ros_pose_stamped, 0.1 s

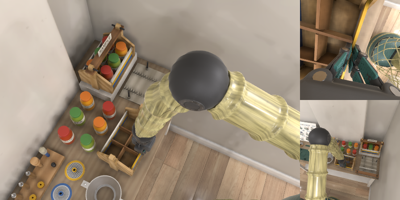R 636 -136 832, 0 0 -100, -100 2 0, 5. Camera 497 171 2003, 17 -40 -90, -89 -46 4
pose: {position: {x: 0.6360, y: -0.1358, z: 0.8321}, orientation: {x: 0.701, y: -0.714, z: 0.002, w: 0.001}}
gripper: {position: 0.0051}

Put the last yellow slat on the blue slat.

pose: {position: {x: 0.6362, y: -0.1361, z: 0.8309}, orientation: {x: 0.701, y: -0.713, z: 0.003, w: -0.003}}
gripper: {position: 0.0201}
